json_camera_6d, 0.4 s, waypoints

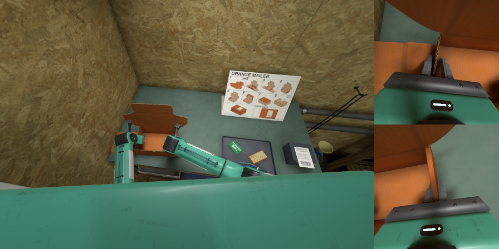R -64 109 899, 4 7 100, 100 4 -4, 9. L -293 82 923, 6 2 100, 99 12 -7, 24. Base. Head -3 58. Camera 851, 0 -53 -84
{"right": {"position": [-0.064, 0.109, 0.899], "rotation": [0.046, -0.996, 0.071, 0.998, 0.043, -0.039], "gripper": 0.009}, "left": {"position": [-0.293, 0.082, 0.923], "rotation": [0.118, -0.993, 0.015, 0.991, 0.117, -0.066], "gripper": 0.024}, "base": [0.000, 0.000, 0.000], "head": [-0.051, 1.005]}

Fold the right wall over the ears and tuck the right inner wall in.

{"right": {"position": [-0.064, 0.112, 0.903], "rotation": [0.046, -0.996, 0.073, 0.998, 0.043, -0.043], "gripper": 0.000}, "left": {"position": [-0.293, 0.075, 0.905], "rotation": [0.104, -0.992, 0.068, 0.993, 0.100, -0.063], "gripper": 0.024}, "base": [0.000, 0.000, 0.000], "head": [-0.049, 1.005]}
